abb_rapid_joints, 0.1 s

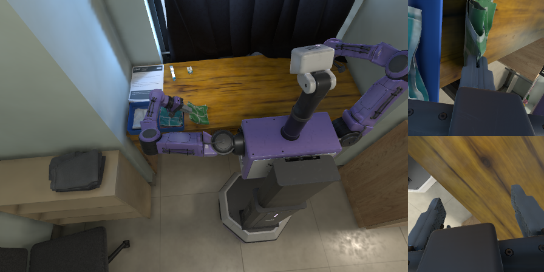R joints 167 24 5 115 -8 -62 -29, 452 -275 213, 4 7 -100, 86 -50 0, 90. L joints 110 87 50 92 -13 -87 12, 426 387 69, 0 -74 -67, 0 -67 74, 2. Torso joints 667. Base. Camera -342 318 1179, 47 0 -88, -8 -100 -4
T_ROB_R: MoveAbsJ [166.9,23.7,4.7,115.2,-8.4,-61.9,-28.9], vmax, fine, tool0;
T_ROB_R: g_MoveTo 89.7;
T_ROB_L: MoveAbsJ [109.7,87.3,49.7,91.8,-13.4,-87.1,12.2], vmax, fine, tool0;
T_ROB_L: g_MoveTo 2.4;
Set_torso [666.6];
Set_base [0.0,0.0,0.0];

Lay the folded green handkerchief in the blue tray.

T_ROB_L: MoveAbsJ [110.5,87.2,50.2,85.2,-5.3,-96.3,12.3], vmax, fine, tool0;
T_ROB_L: g_MoveTo 0.0;
Set_base [0.2,0.0,0.0];
